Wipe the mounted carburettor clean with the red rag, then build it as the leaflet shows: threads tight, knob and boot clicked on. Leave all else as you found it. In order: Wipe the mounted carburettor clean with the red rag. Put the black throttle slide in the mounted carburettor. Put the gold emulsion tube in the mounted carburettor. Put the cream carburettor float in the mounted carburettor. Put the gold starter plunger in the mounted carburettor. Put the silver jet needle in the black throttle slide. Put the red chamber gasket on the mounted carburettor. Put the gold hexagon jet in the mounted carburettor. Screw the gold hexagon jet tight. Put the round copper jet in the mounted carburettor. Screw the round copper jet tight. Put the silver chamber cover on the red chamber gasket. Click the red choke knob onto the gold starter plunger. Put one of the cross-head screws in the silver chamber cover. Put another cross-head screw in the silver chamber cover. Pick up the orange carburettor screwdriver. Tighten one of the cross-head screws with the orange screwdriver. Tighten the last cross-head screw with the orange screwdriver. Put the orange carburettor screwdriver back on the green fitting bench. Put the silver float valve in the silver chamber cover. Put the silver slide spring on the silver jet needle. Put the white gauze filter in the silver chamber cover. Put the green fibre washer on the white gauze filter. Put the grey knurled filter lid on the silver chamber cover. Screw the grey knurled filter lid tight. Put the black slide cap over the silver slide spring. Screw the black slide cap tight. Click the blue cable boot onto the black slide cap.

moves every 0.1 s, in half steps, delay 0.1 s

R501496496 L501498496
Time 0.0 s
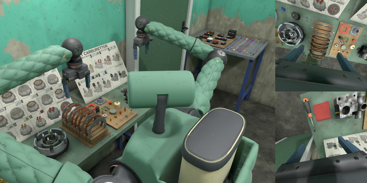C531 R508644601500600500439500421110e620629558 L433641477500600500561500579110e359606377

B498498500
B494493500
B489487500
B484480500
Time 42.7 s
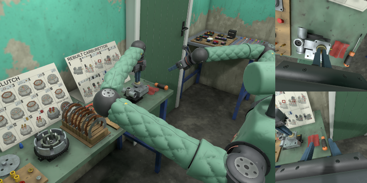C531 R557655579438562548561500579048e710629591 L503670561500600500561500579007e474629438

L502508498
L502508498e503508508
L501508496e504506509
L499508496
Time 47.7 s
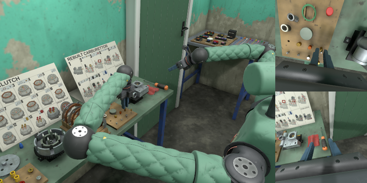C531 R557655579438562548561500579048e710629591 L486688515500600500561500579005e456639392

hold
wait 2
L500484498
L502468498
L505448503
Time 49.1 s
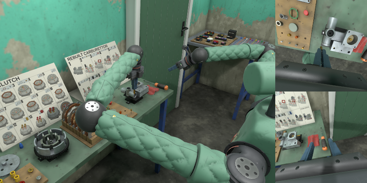C531 R556655579438562548561500579048e710629591 L502665536500600499561501579004e465625419

L560468575
L558482573
L552500566
L534522541
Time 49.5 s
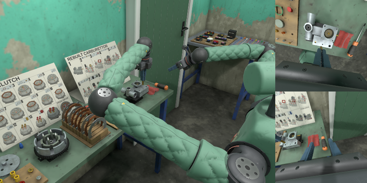C531 R557655579438562548561500579048e710629591 L514661553500600499561501579004e474623436

L513534514
L502524500
hold
hold
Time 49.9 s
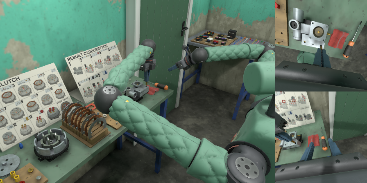C531 R556655579438562548561500579048e710628591 L517667557500600500561500579004e475625438

hold
L500498498
L499502496
L499506496
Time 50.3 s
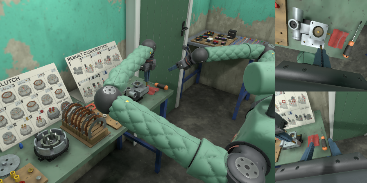C531 R557655579438562548561500579048e710628591 L517667557500600500561500579004e475626439

L499508496e504506509
L500508498
L502508498
L501510496
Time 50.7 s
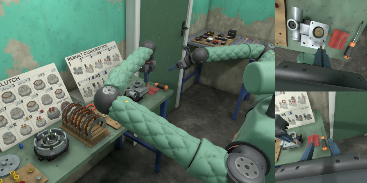C531 R557655579438562548561500579048e710628591 L517669557500600500561500579004e475626438

L501508496
L500506498
L502508498
L502508498
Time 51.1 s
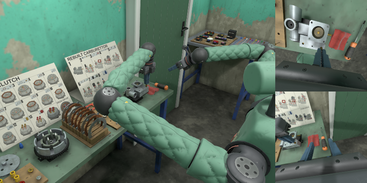C531 R556655579438562548561500579048e710628591 L517672557500600500561500579004e474627438

L499508496
L499508496
L502508498
L502508498
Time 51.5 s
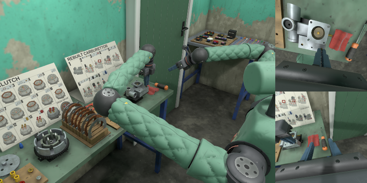C531 R557655579438562548561500579048e710628591 L517674557500600500561500579004e474629438

L502508498
L499508496
hold
hold
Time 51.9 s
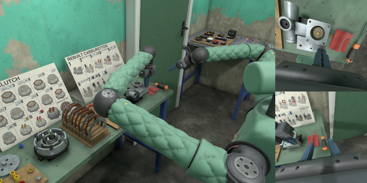C531 R557655579438562548561500579048e710628591 L517677557500600500561500579004e474630438

hold
L502498498500500500510
L502498498500500500508
hold
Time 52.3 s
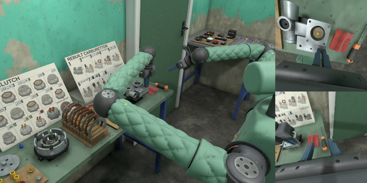C531 R557655579438562548561500579048e710628591 L517677557500600500561500579012e474630438

hold
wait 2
L500484498
L499468496
L495450485
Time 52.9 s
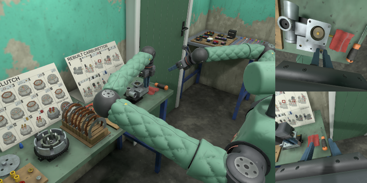C531 R556655579438562548561500579048e710628591 L517675557500600500561500579012e474629438

L488442468
L473464440
L460496414502500500505
L457520404e457518418
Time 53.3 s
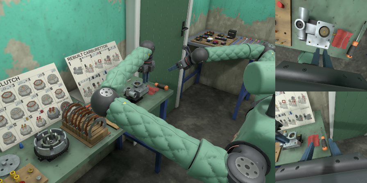C531 R557655579438562548561500579048e710628591 L513667548499600500561500579012e468626426

L457526404
L457526404
L458524402
L459524404
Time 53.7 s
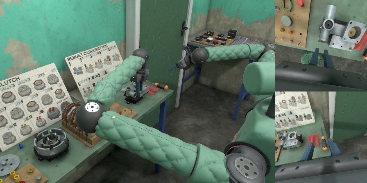C531 R557655579438562548561500579048e710629591 L503673527500600501561499579017e460630405

L460524410e477520419
L469526430
L479524453
L490516477
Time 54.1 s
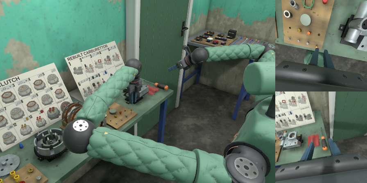C531 R557655579438562548561500579048e711629591 L496679510500600501561499579017e456634389

hold
hold
hold
hold
